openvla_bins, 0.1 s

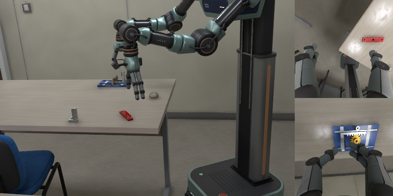R -151 -194 2062, 2 95 32, -98 -4 17, 27, tips 0 -23 146, 12 21 146, -12 21 147. L -55 -30 1414, 6 94 33, -35 -29 89, 126, tips 0 75 145, 12 -74 147, -12 -74 147. Base. Camera 1366, -6 -94 -33

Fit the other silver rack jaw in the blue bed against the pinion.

128 128 128 128 128 128 55 128 128 128 128 128 128 128 128 128 128 128 128 128 128 128 255 128 128 128 128 128 128 128 128 128 129 129 132
